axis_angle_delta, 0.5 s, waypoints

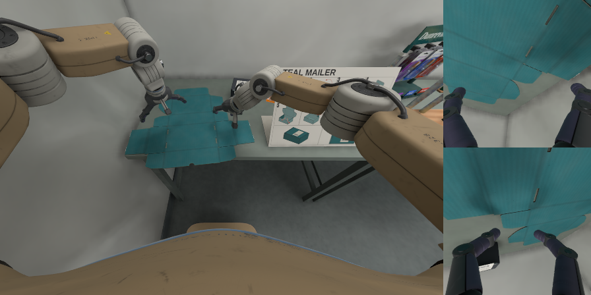R 607 -14 61, 54 29 -79, -12 96 27, 59, tips 0 -38 146, 0 37 147. L 576 239 99, 34 17 -93, -56 83 -6, 126, tips 0 94 132, 0 -93 134. Base. Head 0 55. Camera 95 0 526, 57 0 -82, 0 -100 0

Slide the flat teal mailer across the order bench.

right position: 1.9 -0.5 -3.3; rotation: 0.69 -0.44 -0.58 10.0; gripper: 5.9; thumb: 0.0 0.0 0.0; index: 0.0 0.0 0.0
left position: 3.5 3.1 -3.3; rotation: 0.09 -0.84 0.54 6.3; thumb: 0.0 -0.9 0.8; index: 0.0 0.8 0.6
base: 0.0 0.0 0.0
